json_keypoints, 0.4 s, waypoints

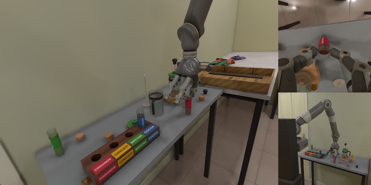R 426 -331 106, 0 0 -100, 35 94 0, 25, tips 0 -27 176, 30 121 160, 0 21 177, -30 121 160. Base. Camera 250 297 382, 56 -75 -36, -82 -56 -10
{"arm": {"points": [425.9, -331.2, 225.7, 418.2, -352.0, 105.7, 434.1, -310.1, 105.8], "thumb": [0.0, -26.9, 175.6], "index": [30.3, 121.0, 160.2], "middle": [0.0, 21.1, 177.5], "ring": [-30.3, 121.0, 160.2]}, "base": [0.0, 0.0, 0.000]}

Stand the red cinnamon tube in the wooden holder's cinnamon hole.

{"arm": {"points": [426.1, -325.2, 242.0, 421.2, -338.7, 122.0, 431.5, -311.5, 122.0], "thumb": [0.0, -16.0, 172.0], "index": [30.3, 108.1, 169.8], "middle": [0.0, 4.1, 171.5], "ring": [-30.3, 108.1, 169.9]}}
